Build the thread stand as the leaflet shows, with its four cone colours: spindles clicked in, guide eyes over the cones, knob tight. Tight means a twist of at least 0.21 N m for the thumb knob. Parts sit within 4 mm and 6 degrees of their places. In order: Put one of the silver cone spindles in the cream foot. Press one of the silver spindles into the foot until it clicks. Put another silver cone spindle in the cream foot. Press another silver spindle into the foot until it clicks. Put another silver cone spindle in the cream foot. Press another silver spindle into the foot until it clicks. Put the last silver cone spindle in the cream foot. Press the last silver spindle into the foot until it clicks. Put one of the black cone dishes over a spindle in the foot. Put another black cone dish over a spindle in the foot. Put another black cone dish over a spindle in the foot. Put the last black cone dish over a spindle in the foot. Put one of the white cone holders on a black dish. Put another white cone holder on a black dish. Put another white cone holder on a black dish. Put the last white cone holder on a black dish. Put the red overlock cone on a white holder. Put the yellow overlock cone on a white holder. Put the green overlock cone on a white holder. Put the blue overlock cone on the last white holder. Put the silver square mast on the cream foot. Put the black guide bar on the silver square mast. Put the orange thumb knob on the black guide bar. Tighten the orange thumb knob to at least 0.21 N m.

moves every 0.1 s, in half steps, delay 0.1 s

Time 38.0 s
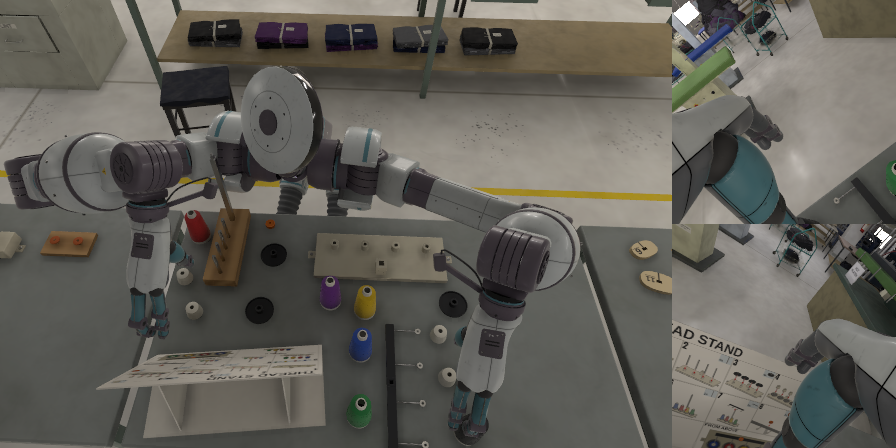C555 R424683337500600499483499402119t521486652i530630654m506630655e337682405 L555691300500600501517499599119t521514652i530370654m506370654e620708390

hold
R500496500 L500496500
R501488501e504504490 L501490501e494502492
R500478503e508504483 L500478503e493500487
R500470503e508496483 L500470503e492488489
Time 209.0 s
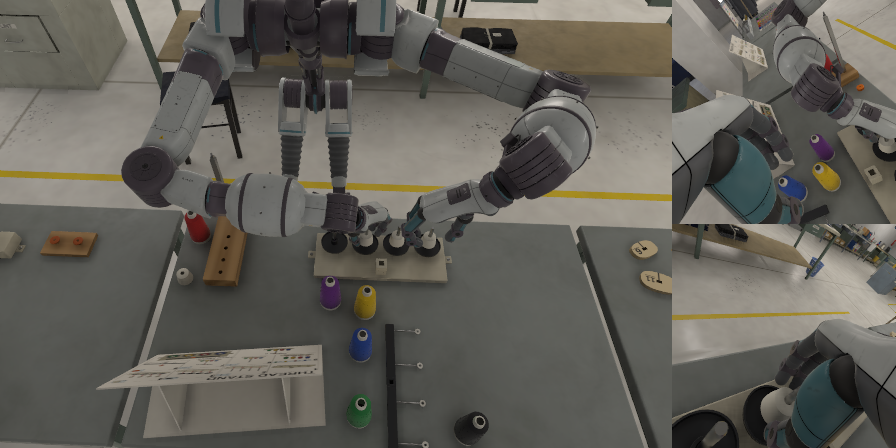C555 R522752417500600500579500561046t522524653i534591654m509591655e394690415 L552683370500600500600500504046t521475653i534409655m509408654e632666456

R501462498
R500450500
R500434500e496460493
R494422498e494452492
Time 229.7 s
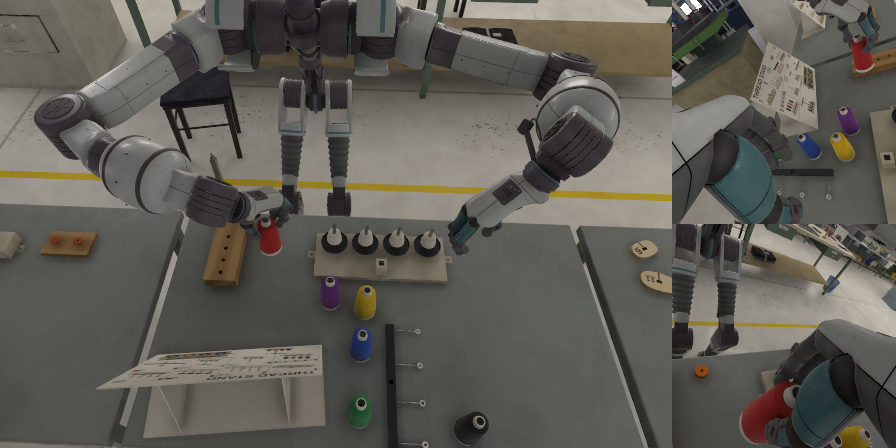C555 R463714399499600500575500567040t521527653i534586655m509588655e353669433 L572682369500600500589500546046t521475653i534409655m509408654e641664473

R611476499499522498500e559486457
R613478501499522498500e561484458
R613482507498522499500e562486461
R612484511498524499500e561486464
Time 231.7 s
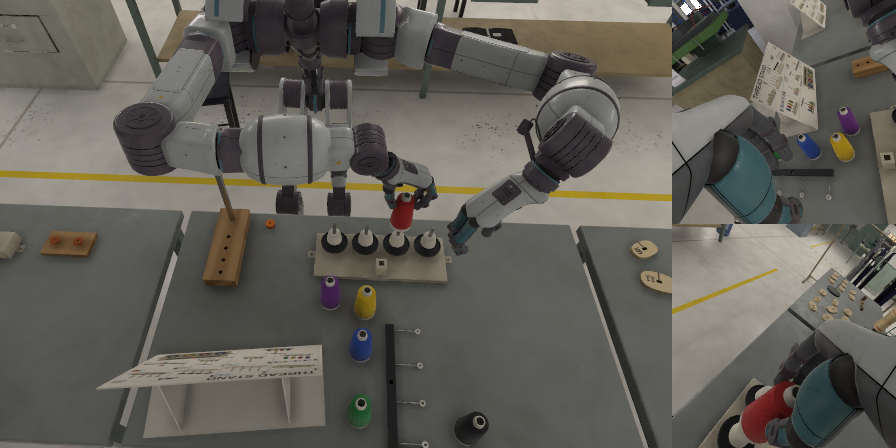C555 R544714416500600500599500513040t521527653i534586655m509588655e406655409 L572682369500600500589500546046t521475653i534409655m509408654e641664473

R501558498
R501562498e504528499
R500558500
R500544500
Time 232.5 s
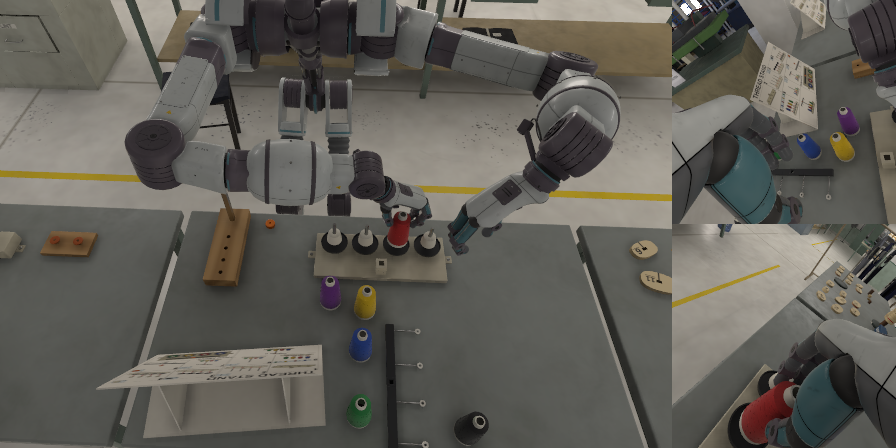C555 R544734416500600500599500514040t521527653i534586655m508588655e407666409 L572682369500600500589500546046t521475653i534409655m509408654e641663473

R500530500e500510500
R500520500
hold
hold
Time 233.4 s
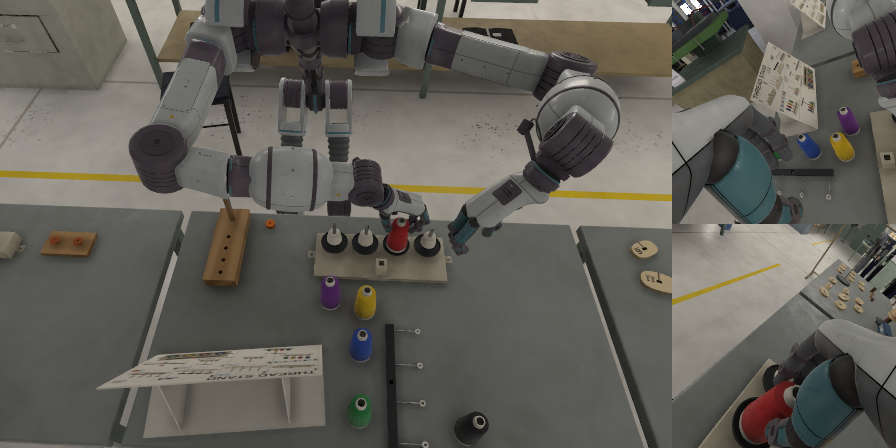C555 R544739416500600500599500514041t521526654i534587655m508588655e408668409 L572682369500600500589500546046t521475653i534409655m509408654e641664473

hold
Rt500499500i500501500m500501500
Ri500502500m500501500
Rt500495500i500505500m500505500
Rt500494500i500507500m500506500
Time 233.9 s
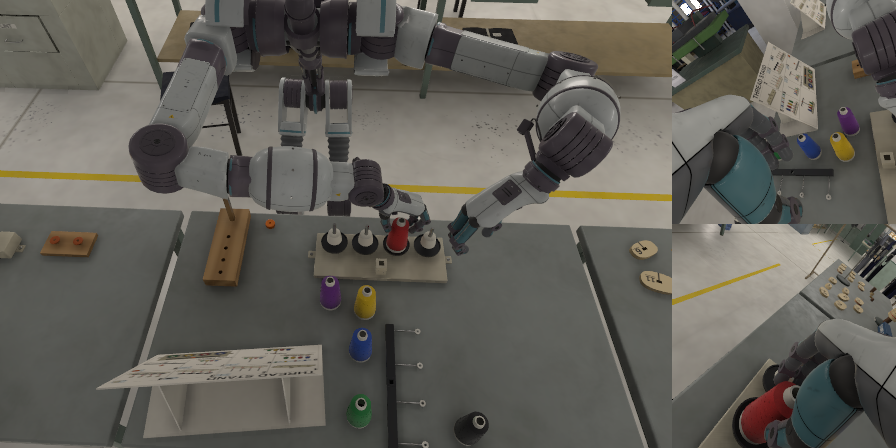C555 R544739416500600500599500514046t521524654i534590655m508591655e408668409 L572682369500600500589500546046t521475653i534409655m509408654e641664473

Rt500496500
Rt500499500
hold
Rt500501500
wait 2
R500488500 L484516497500502500500t500503500i500497500m500497500
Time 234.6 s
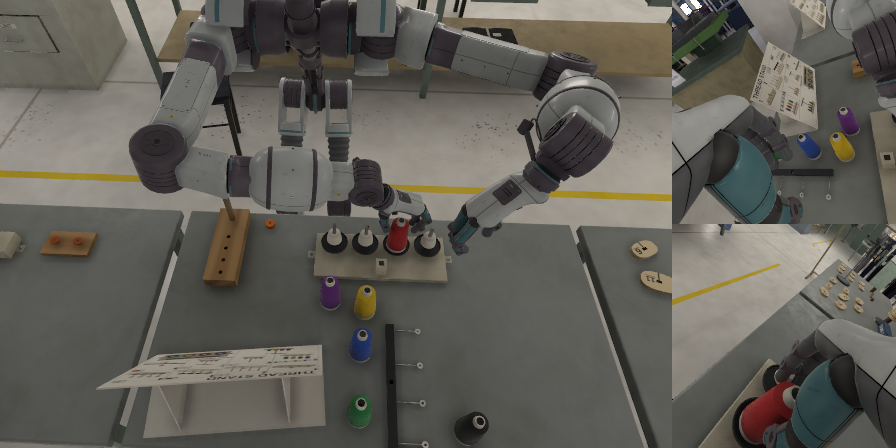C555 R544739416500600500599500514054t521521654i534595655m508596655e408668409 L572682369500600500589500546046t521475653i534409655m509408654e641664473

R500470500 L464534495500508500500t500505500i500495500m500495500
R500446500m501499499 L444556493500512500500i500495500e490512478
R494430500500502500500e494456500 L431568492498514499500
R470422503500506500500e469448505 L422576495500516500500
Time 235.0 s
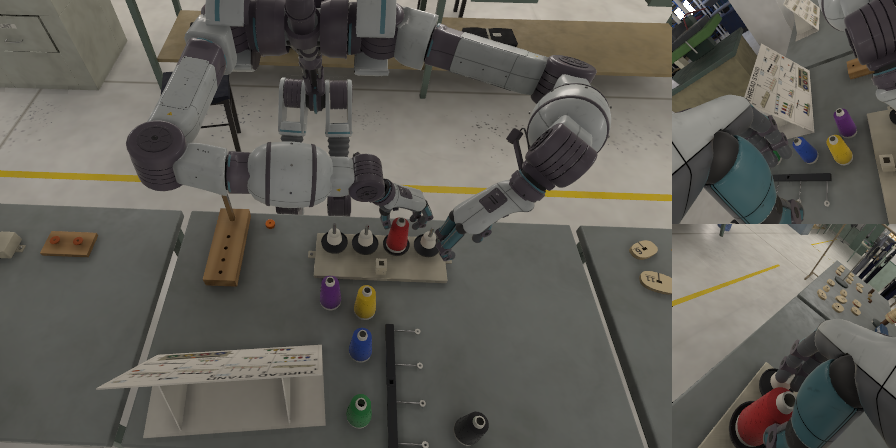C555 R544731416500600500599500513054t521521654i534595655m509595654e407663409 L564691368500600501591499540055t521480653i534404655m509404654e639666469

R444422504500508500500e438448512 L420576496500518500500
R419438506502510501500e414460520 L418578496500518500500
R406448507500510500500e404466527 L416576493498518501500
R401452507500510500500e402472533 L418578496499518502500
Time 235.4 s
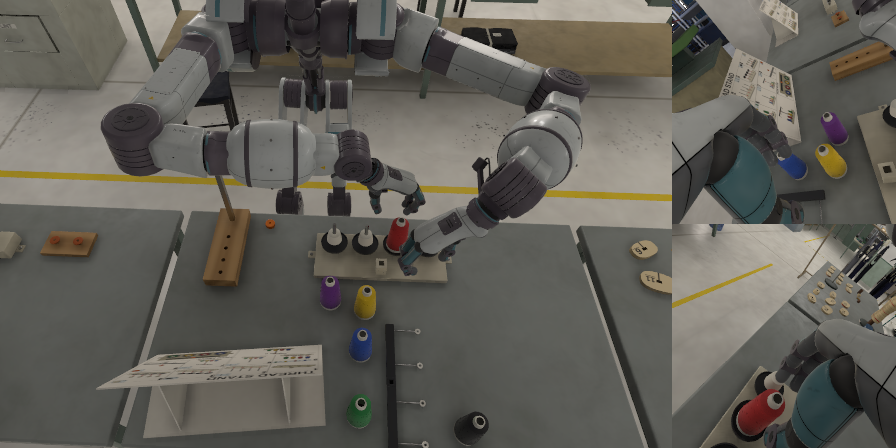C555 R532717417501600500600500507054t521521654i534595655m509595654e391653413 L547707367501600500596499529056t521480653i534404655m509404654e634672460

R403452508501510502500e403468537 L420578496499516502500
R405446509501510502500e405468542 L424574496498516499500
R407444509502508501500e408470547 L426574496498516499500
R407444509502508501500e409472552 L438560498
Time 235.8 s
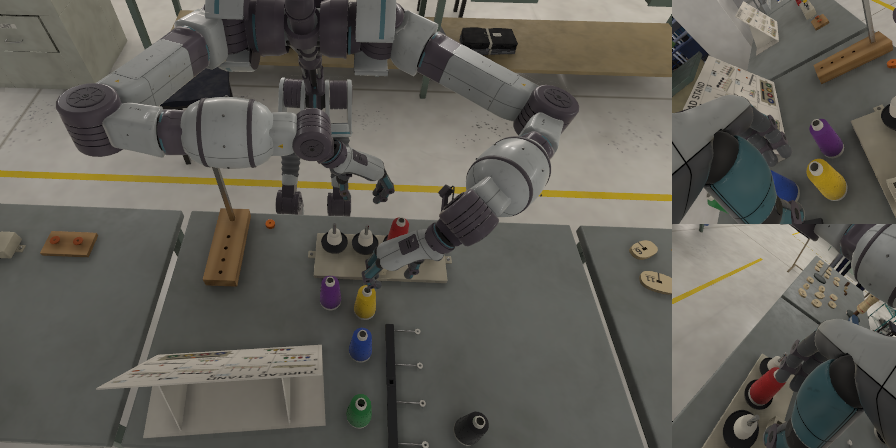C555 R512706420501600499600499500054t521521654i534595655m509595654e370647422 L530723366500600500599500516056t521480653i534404655m509404654e627679451

R408444507501510502500e412474555 L453546498500504500500
R408440507501510502500e415476558 L475522499
R410442508501510502500e416480564
R412442508502510501500e421480568 L500498500499500502500
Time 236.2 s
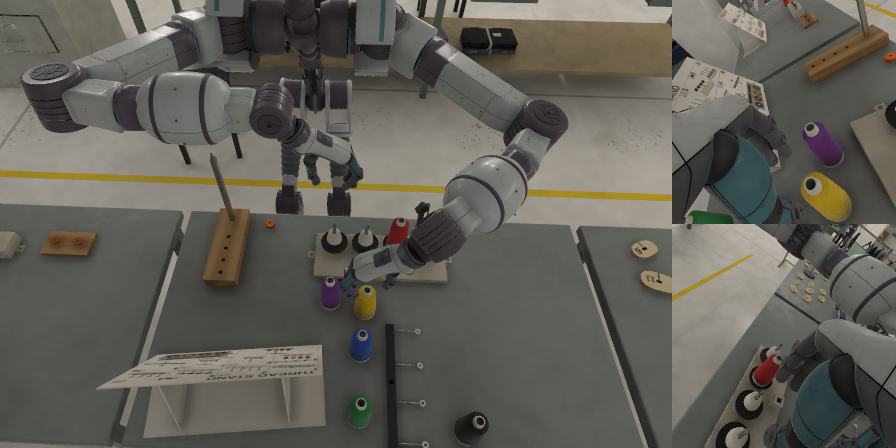C555 R493694421501600499600499493054t521521654i534595655m509595654e352642435 L522731366501600500599499513056t521480653i534404655m509403654e623682448

R416446508502508501500e429484566
R429454506501506502500
R446468504501506502500
R471482499
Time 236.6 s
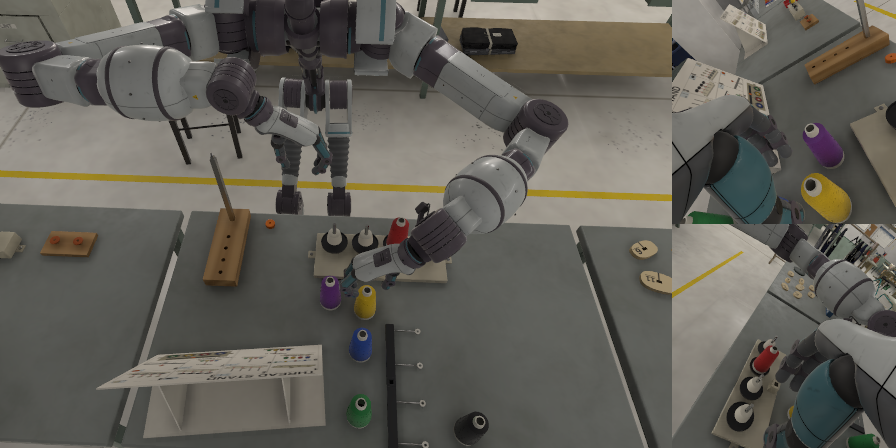C555 R477684424500600499599499487054t521521654i534595655m509595654e339640447 L522731366500600500599500513056t521480653i534404655m509403654e623682448

hold
hold
hold
hold
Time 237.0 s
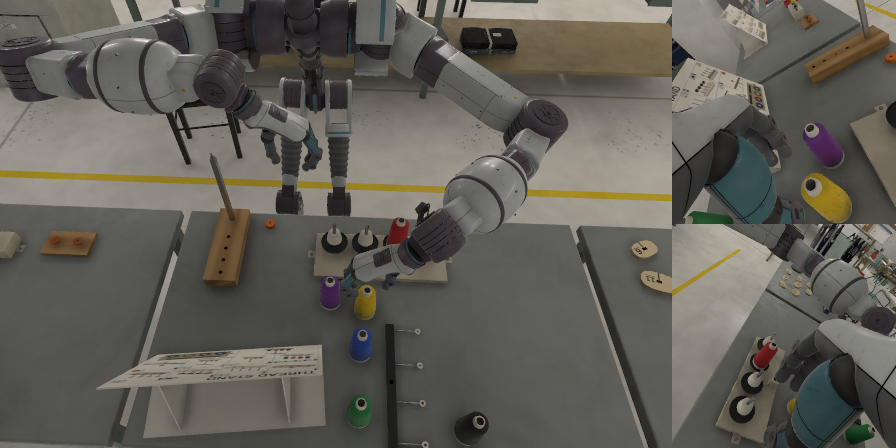C555 R474682423500600500599500486054t521521654i534595655m509595654e339640448 L522731366500600500599500513056t521480653i534404655m509403654e623682448

hold
hold
L499498502
hold
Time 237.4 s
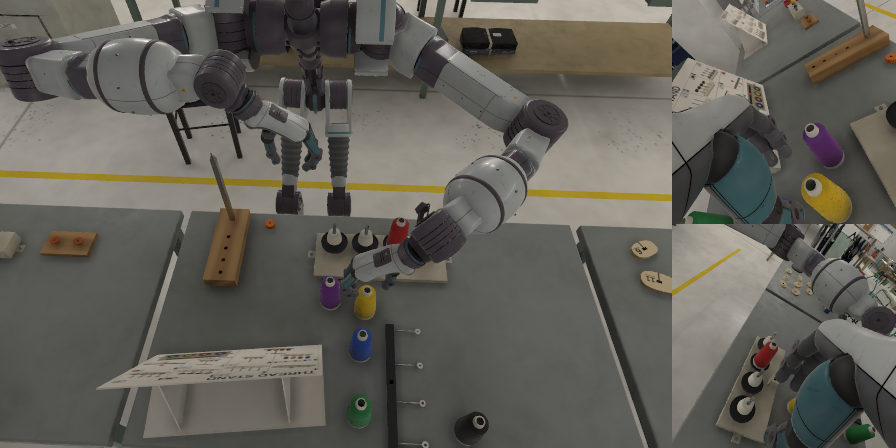C555 R474682423500600500599500486054t521521654i534595655m509595654e339640448 L522731366500600500599500513056t521480653i534404655m509403654e623682448

hold
hold
L499532516
L498562529
L499570525
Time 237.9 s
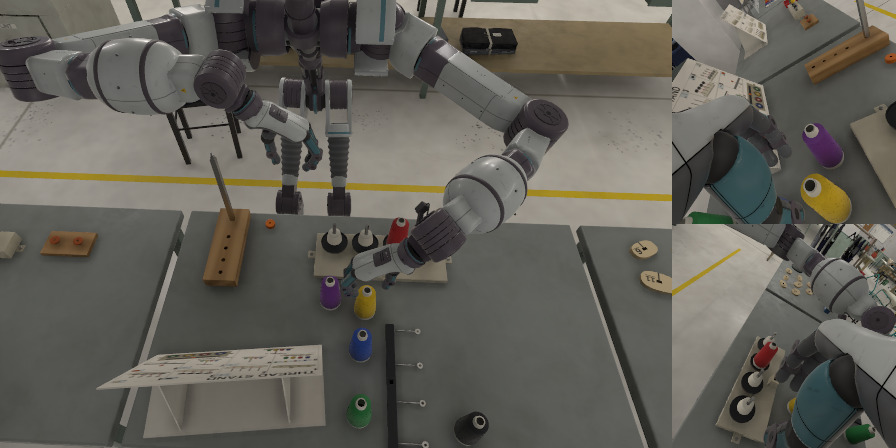C555 R474682423500600500599500486054t521521654i534595655m509595654e339640448 L522735368500600500599500513056t521480653i534404655m509403654e624684450

L500554508
L499546502
L499544502
L500534500
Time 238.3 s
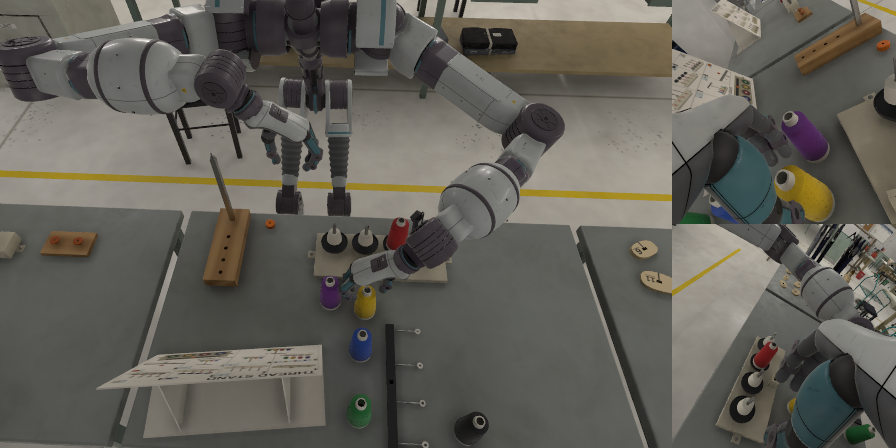C555 R474682423500600500599500486054t521521654i534595655m509595654e339640448 L521746370500600500599500513056t521480653i534404655m509403654e624689451

L500522500
L500510500
hold
hold
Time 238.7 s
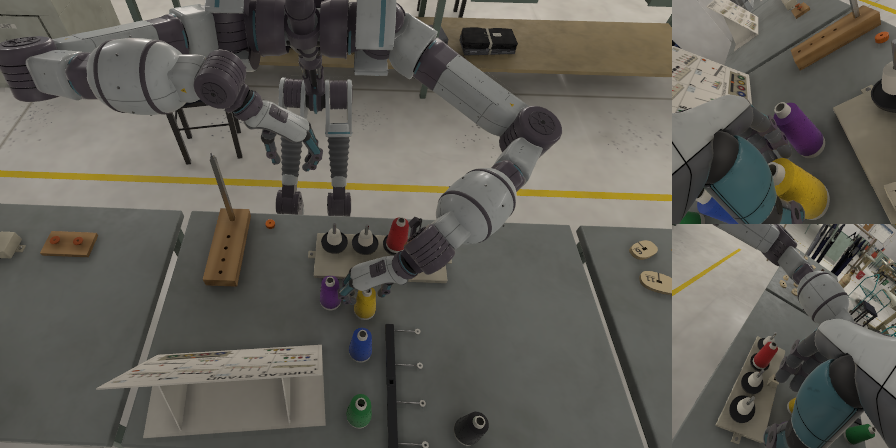C555 R474682423500600500599500486054t521521654i534595655m509595654e339640448 L521750370500600500599500513056t521480653i534404655m509403654e624690451

hold
Lt500495500i500504500m500503500
Lt500493500i500505500m500505500
Li500505500
Lt500496500i500505500m500505500
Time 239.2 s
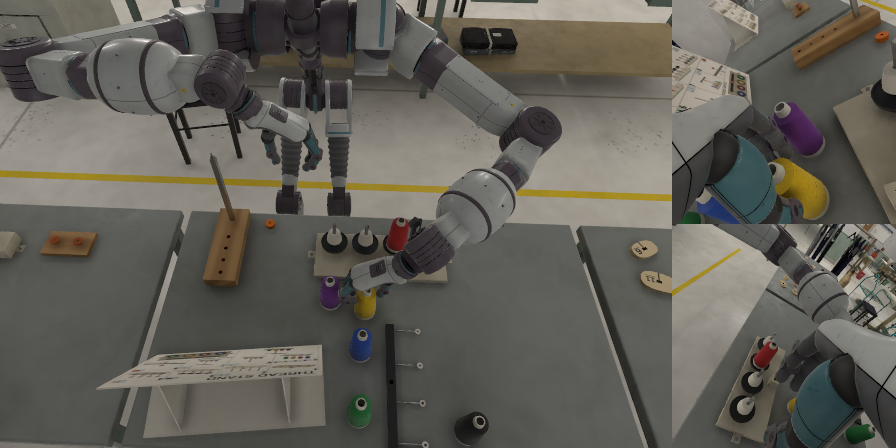C555 R474682423500600500599500486054t521521654i534595655m509595654e339640448 L521750370500600500599500513046t521474653i534408655m509408654e624690451

Lt500496500i500505500m500505500
Li500505500m500505500
Lt500501500i500505500m500499500
Lt500498500i500501500m500501500
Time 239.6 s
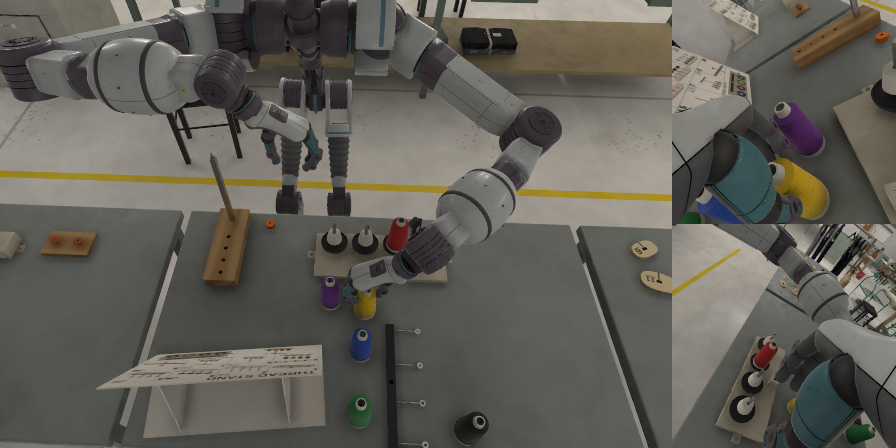C555 R474682423500600500599500486054t521521654i534595655m509595654e339640448 L521750370500600500599500513041t521473654i534413655m509411655e624690451

Lt501492498i499502499m500503499
Lt501487498i499503499m500506499
Lt501491498m500504499
hold
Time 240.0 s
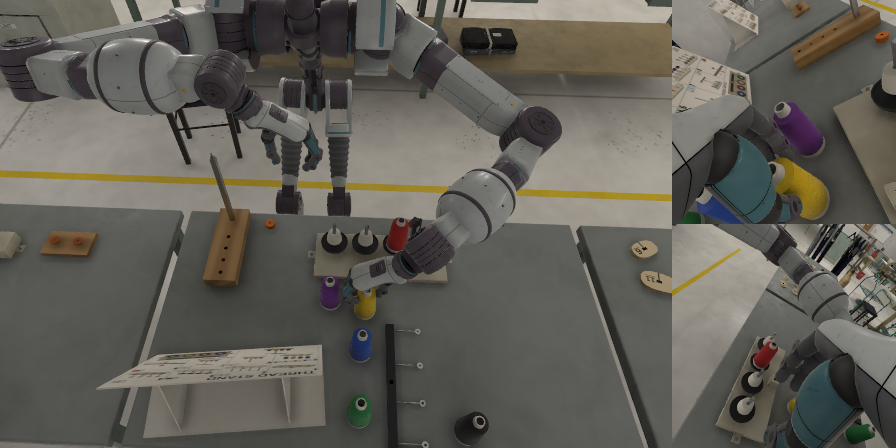C555 R474682423500600500599500486054t521521654i534595655m509595654e339640448 L521750370500600500599500513040t522472653i534413655m509411655e624690451

Lt500493499
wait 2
L501478502
L504456507500502500500
L509436526500508500500e516468509
R499500502 L514430550501516498500t500491498
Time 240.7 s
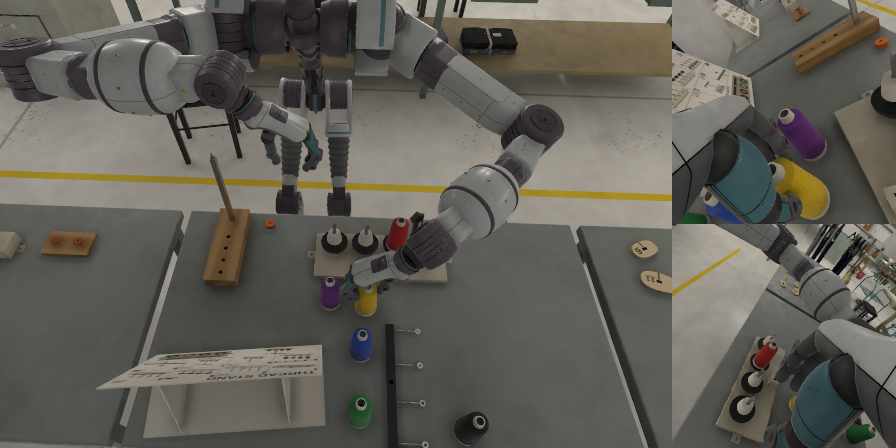C555 R474682423500600500599500486054t521521654i534595655m509595654e339640448 L522743373500600500599500511040t521472653i534413655m509411655e626687453

L512426569500524500500t501490498i500505499m499505498
L507430580502528501500t501489498m499506498
L502430582502530501500
L498430581502530499500i499505499e518472518
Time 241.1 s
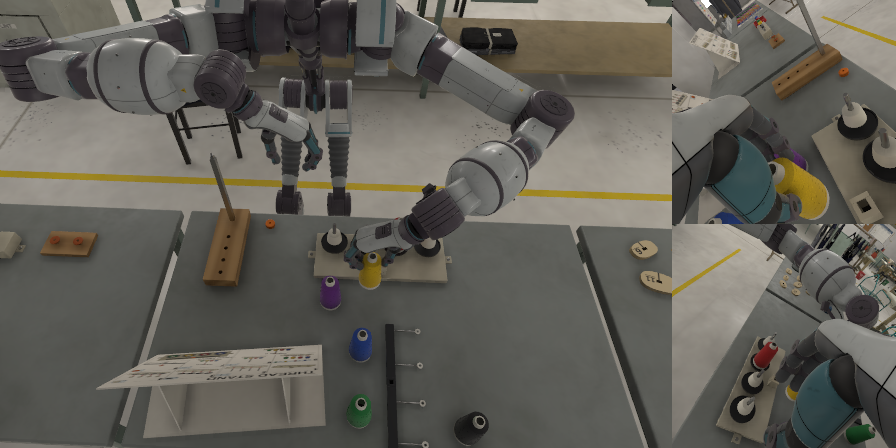C555 R474682424500600500599500486054t521521654i534595655m509595654e339640448 L524728388500600499600500492039t521471653i534413654m509411654e631681458

L493434584502530499500e513470512
L493440586502530499500
L493452590502528499500
L495466591502526501500
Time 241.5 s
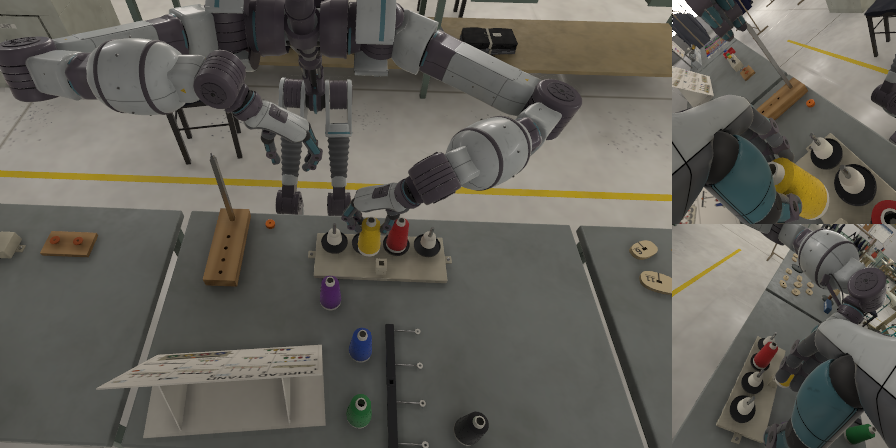C555 R474682423500600500599500486054t521521654i534595655m509595654e339640448 L523715405501600499596499472039t521472653i534413654m508411654e634676462

L497486579504522501500
L499502558504514501500
L498506533
L498504512502502499500
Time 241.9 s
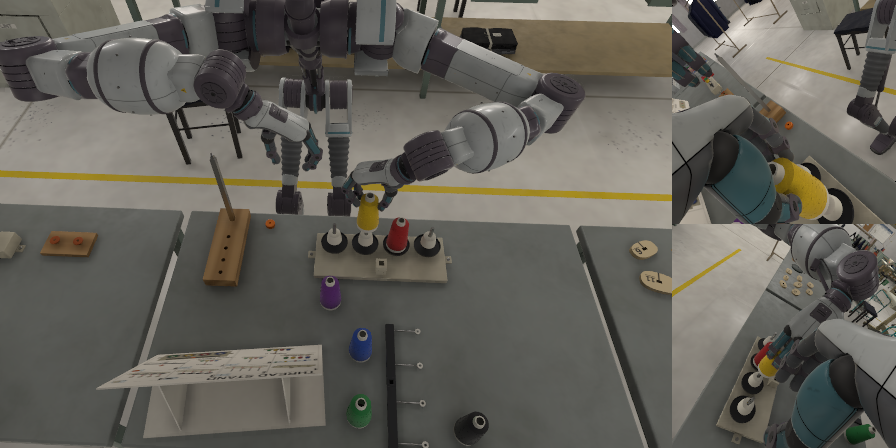C555 R474682424500600500599500486054t521521654i534595655m509595654e339640448 L523714418500600499592500462039t521472653i534413654m508411654e637676466

hold
hold
L501516498e503498503
L502536499
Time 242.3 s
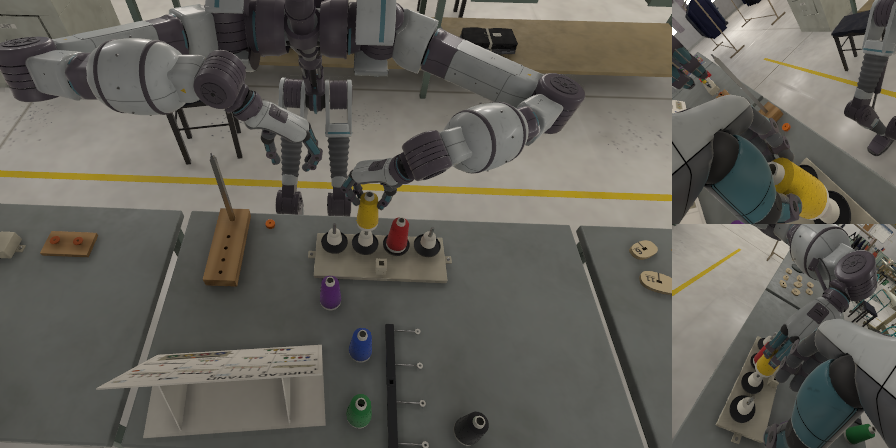C555 R474682423500600500599500486054t521521654i534595655m509595654e339640448 L523715418501600500592500462039t521472653i534413654m508411654e636676466

L502554499
L500562500
L500556500
L500544500
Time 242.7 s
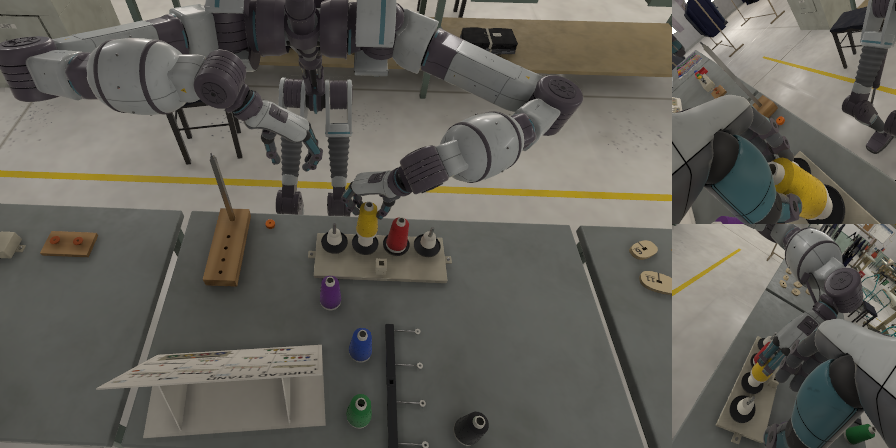C555 R474682423500600500599500486054t521521654i534595655m509595654e339640448 L523727418501600500592500462039t521472653i534413654m508411654e637679467

L500538500
L500536500
L500536500
L500536500e499504502
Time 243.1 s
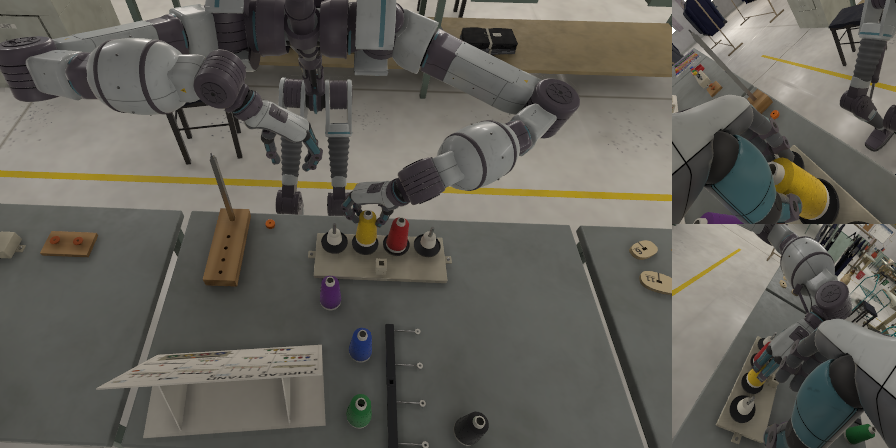C555 R474682423500600500599500486054t521521654i534595655m509595654e339640448 L523735418501600500592500462039t521472653i534413654m508411654e636682468

L500528500
L500518500
L500510500t500489498m501505499
hold
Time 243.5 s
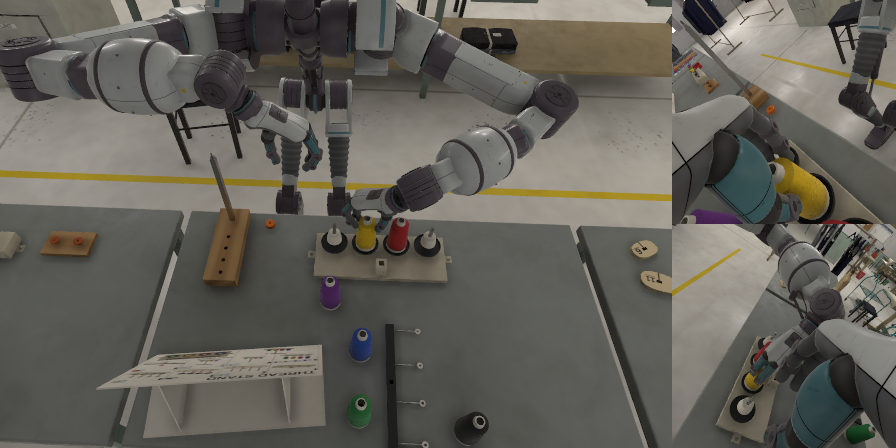C555 R474682423500600500599500486054t521521654i534595655m509595654e339640448 L523740418501600500592500462039t521472653i534413654m509411654e636683468

L500500500
hold
Lt500492499i499504499m500504499
Lt500497500i500501500m500501500
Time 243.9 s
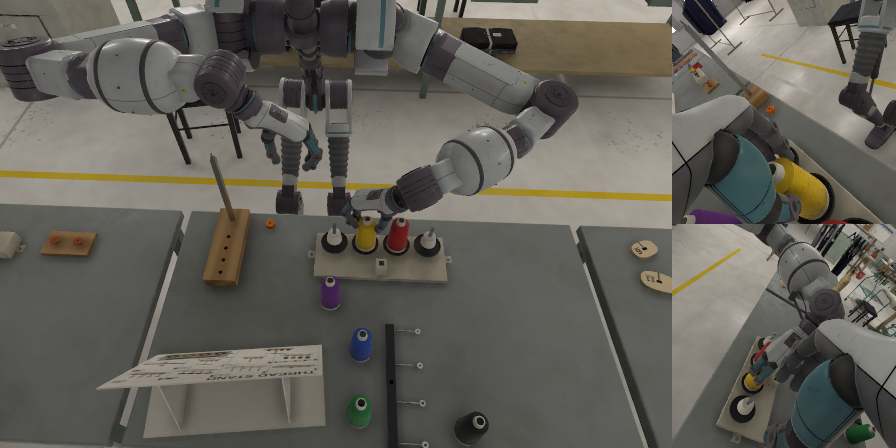C555 R474682423500600500599500486054t521521654i534595655m509595654e339640448 L523740418500600500592500462039t521472653i534413654m509411654e636683468

Lt500501500i500499500m500499500
hold
Li500499500m500499500
Lt500501500i500499500m500499500
Lt500503500i500496500m500497500
Lt500506500i500493500m500494500
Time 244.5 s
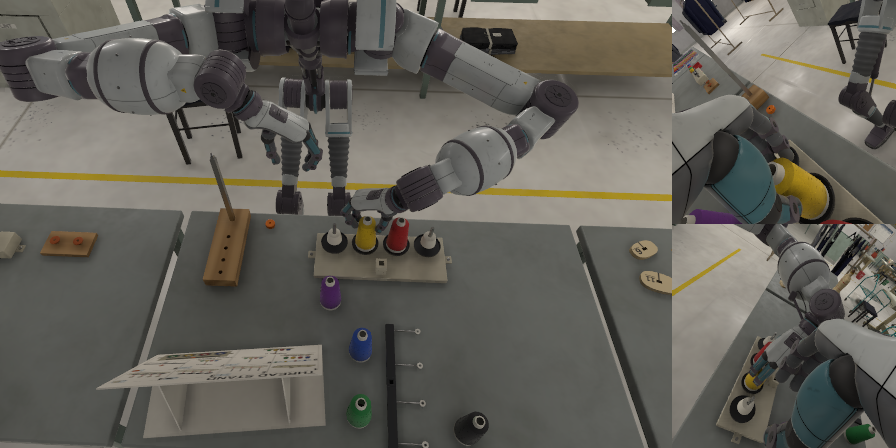C555 R474682423500600500599500486054t521521654i534595655m509595654e339640448 L523740418501600500592500462045t521474653i534411655m509408655e636683468

Li500495500m500496500
Lt501503500
hold
hold
R479500500 L500488500t500501500i500498500
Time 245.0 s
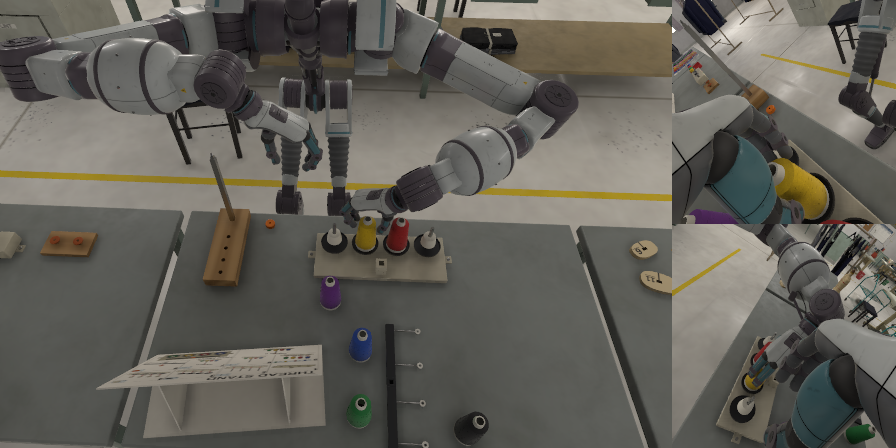C555 R474682423500600500599500486054t521521654i534595655m509595654e339640448 L523740418501600500592500462054t521479653i534406655m510404655e636683468

R456500501 L500472500t500502500m500499500
R432500504e449518556 L498446501
R421500505e444518567 L495428496t500501500
R426498502e452516563 L485432468500494500500
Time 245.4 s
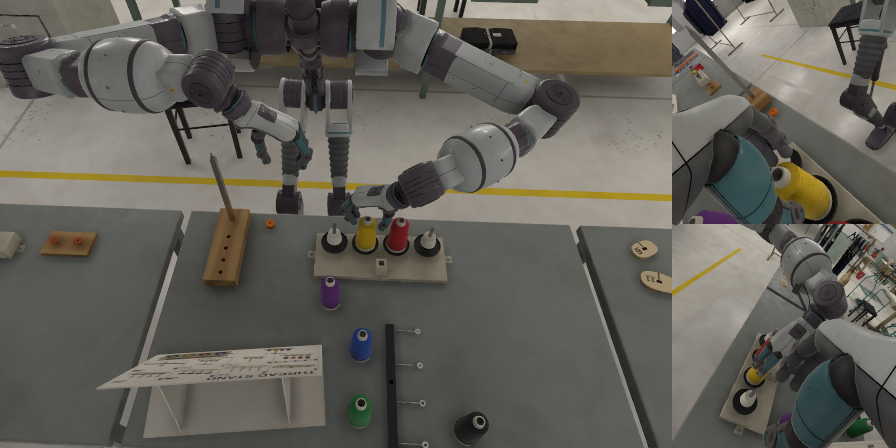C555 R464682424500600499599500486054t521521654i534595655m509595654e330643458 L523732418500600500592500462056t521480653i534404655m510404655e637680467

R443500501502498501500e467514546 L472450435500486500500
R470500497 L466474406500478500500
R491502495502500501500 L470494394502474501500
R501500498 L481506390500472500500e465508450
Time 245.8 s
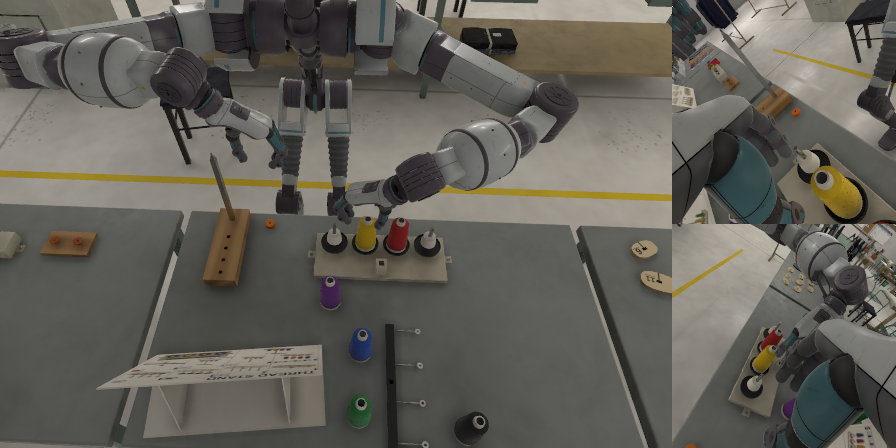C555 R454682424500600500599500487054t521521654i534595655m509595654e325645465 L517723404500600500596500473057t521480653i534404655m510404655e630681456

L492508389498470499500e469502457
L500508389498470501500e473502465
L507510389498470501500e473504466
L512512386498472499500e474504469
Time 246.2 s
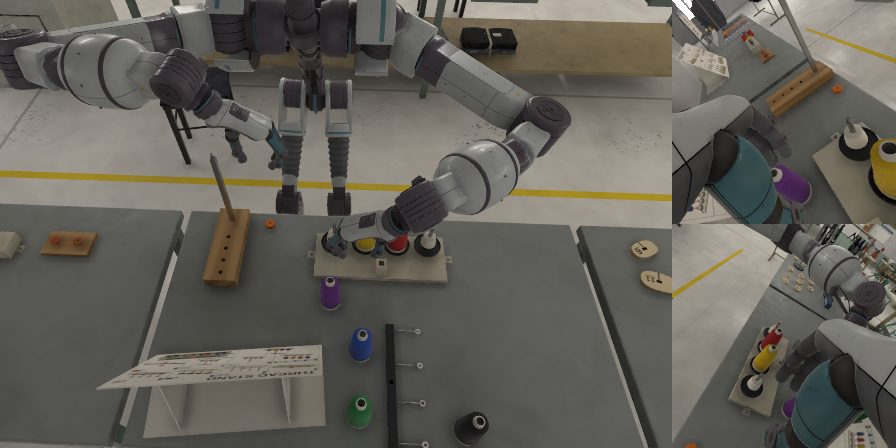C555 R454682425500600500599500487054t521521654i534595655m509595654e325645465 L516724381500600501600500493057t521480653i534404655m510404655e623681447

L514514387496472499500e472504468
L516514388496470499500e470504468
L515514390498470499500e468504467
L513512389498470501500e465502464
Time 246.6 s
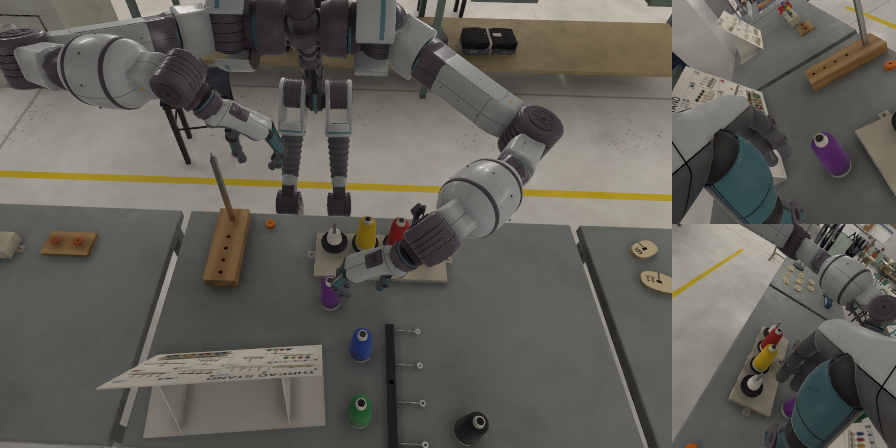C555 R454682424500600500599500487054t521521654i534595655m509595654e325645465 L518727357500600501599500514057t521480653i534404655m510404655e616682439

L512512386496472499500e458504460
L508510385496472499500e454500459
L504508386496470499500e449496455
L499508389496470499500e443494453
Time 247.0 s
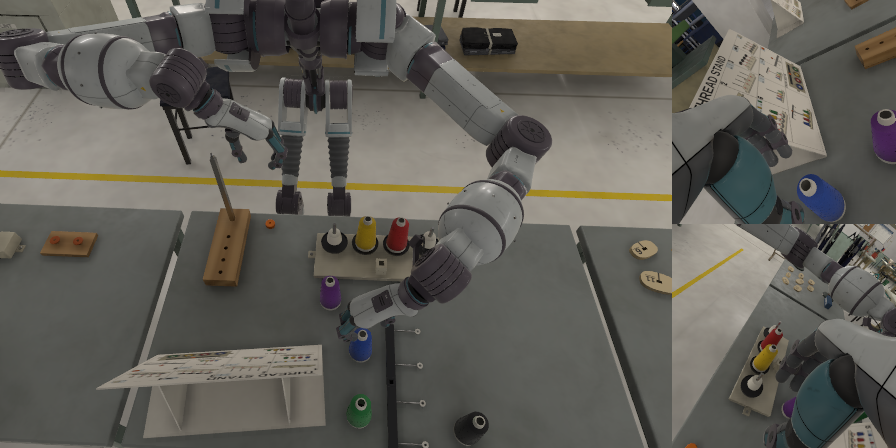C555 R454682424500600500599500487054t521521654i534595655m509595654e325645465 L520729334500600501594500533057t521480653i534404655m510404655e606682430

L494508389496472499500e436494451
L488504390496472499500e430492449
L484506395496472499500e425492450
L485504412496476499500e433492459
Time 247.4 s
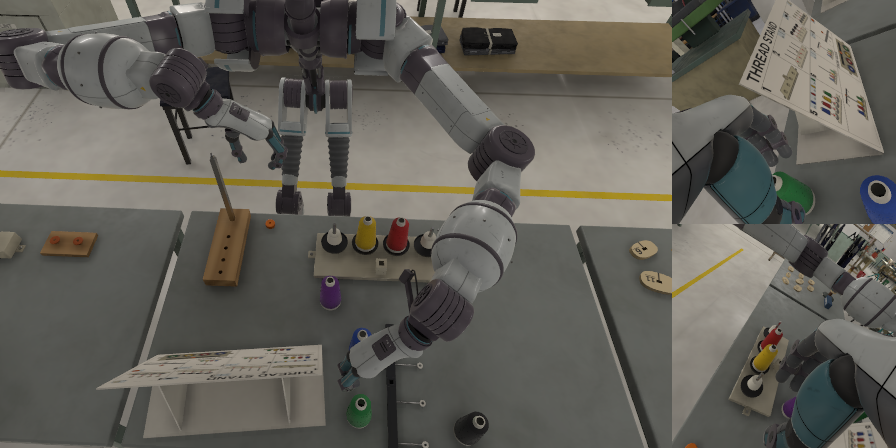C555 R454682424500600500599500487054t521521654i534595655m509595654e325645465 L518730311499600501586500552057t521480653i534404655m510404655e590681419

L491502434496482499500e449490470
L496504465
L500502487496496499500
hold
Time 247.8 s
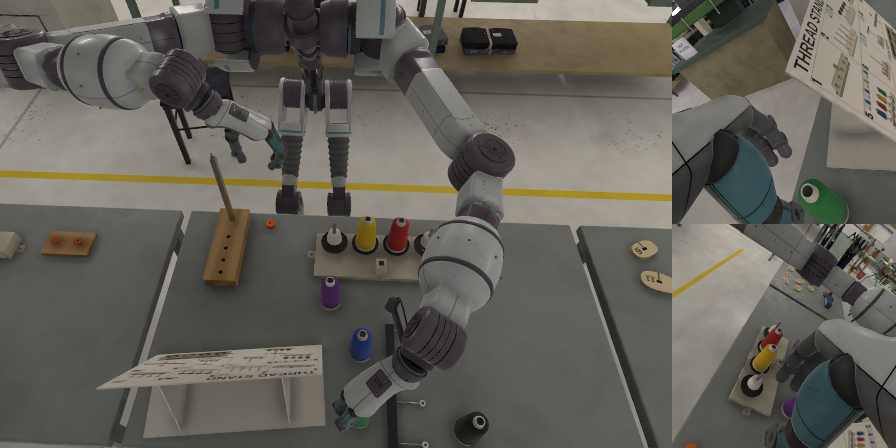C555 R454682424500600500599500487054t521521654i534595655m509595654e325645465 L516731300500600501580500560057t521480653i534404655m510404655e583679415

hold
hold
hold
hold
L501502498
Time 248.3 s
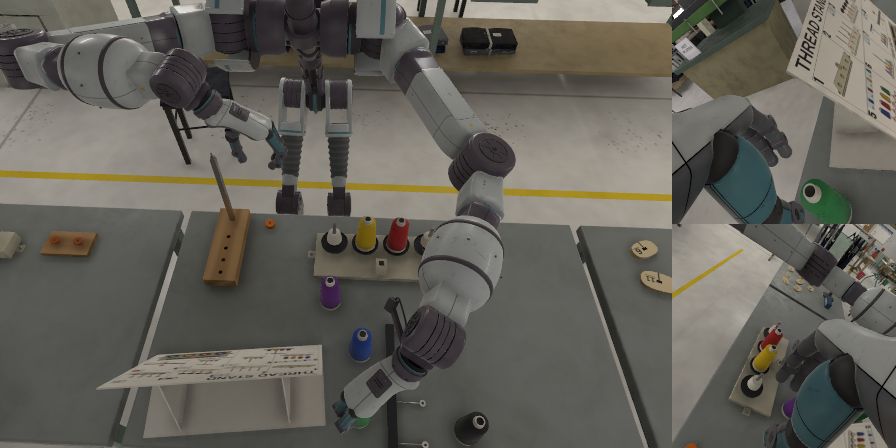C555 R454682424500600500599500487054t521521654i534595655m509595654e325645465 L516731300500600500579500561057t521480653i534404655m510404655e583680416

hold
hold
hold
L499528516
L497556530
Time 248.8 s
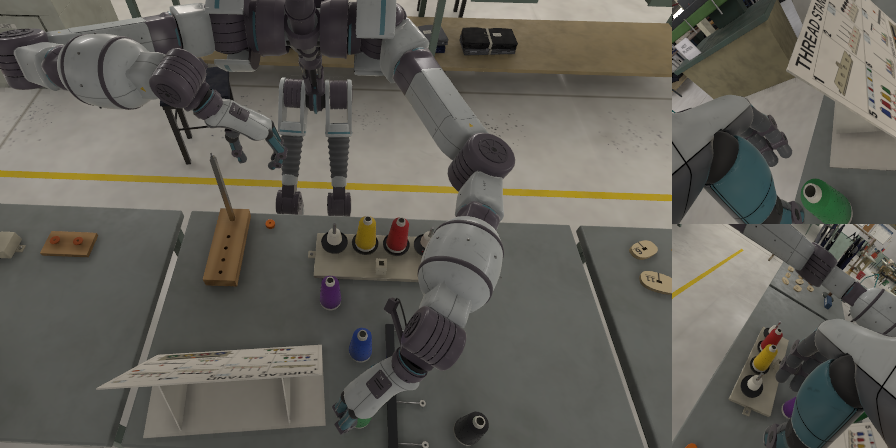C555 R454682424500600500599500487054t521521654i534595655m509595654e325645465 L516731299500600500579500561057t521480653i534404655m510404655e584681416

L499566525
L498552508
L500546500
L498544499
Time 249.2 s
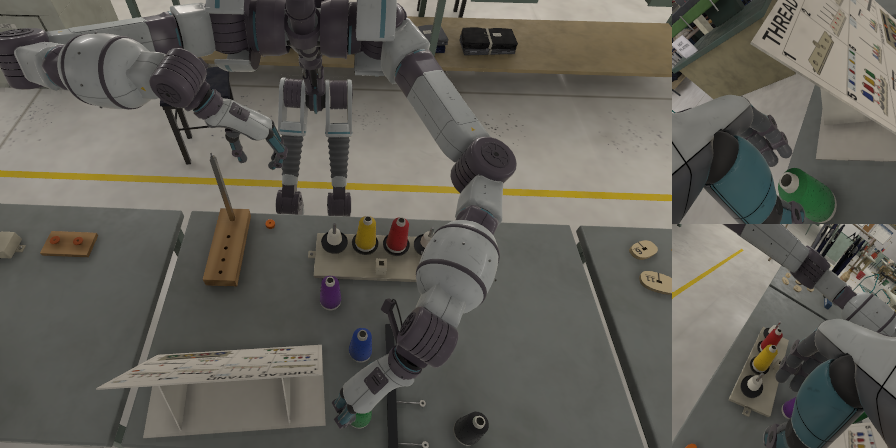C555 R454682424500600500599500487054t521521654i534595655m509595654e325645465 L516743303500600500579500561057t521480653i534404655m510403655e585687418

L500534500
L500524500e498502499
L500510500e499496498
Le499500498
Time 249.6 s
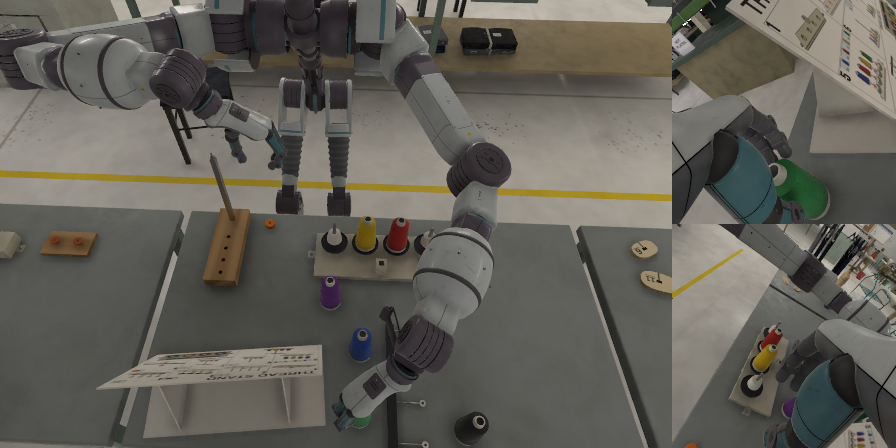C555 R454682424500600500599500487054t521521654i534595655m509595654e325645465 L516750303500600500579500561057t521480653i534404655m510403655e585689419

hold
hold
Lt500498500i500502500m500502500
Lt500495500i500505500m500505500
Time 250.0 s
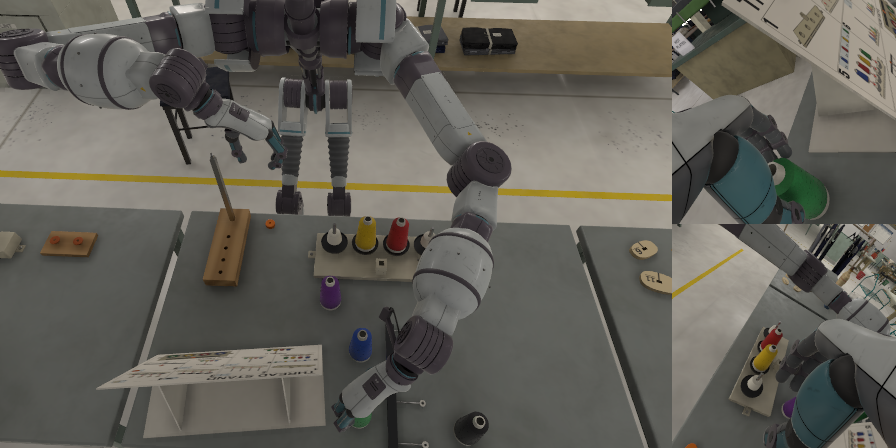C555 R454682424500600500599500487054t521521654i534595655m509595654e325645465 L515750303500600500580500561056t521480653i534404655m510404655e585689419

Lt500495500
Lt500495500i500505500m500505500
Lt500496500i500505500m500505500
Lt500496500i500505500m500505500
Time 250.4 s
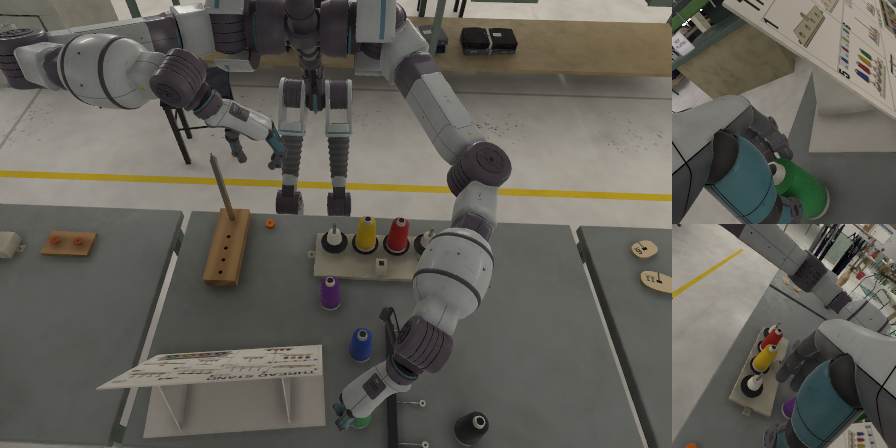C555 R454682424500600500599500487054t521521654i534595655m509595654e325645465 L516750303500600500580500561044t521474653i534411655m509410655e585689419

Lt500496500i500505500m499500500
Lt500500499i499500500m500501500
Lt500496499i499501499m500503499
Lt501492498i499504499m500506498
Lt501488498i500506499m500506498
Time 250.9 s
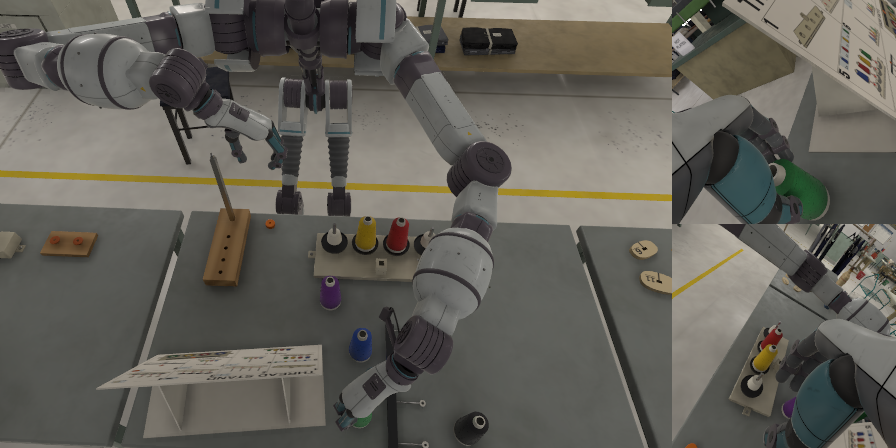C555 R454682424500600500599500487054t521521654i534595655m509595654e325645465 L516750303500600500580500561041t521474653i533413654m509412655e585689419

hold
hold
Lm499506498
hold
L500498500
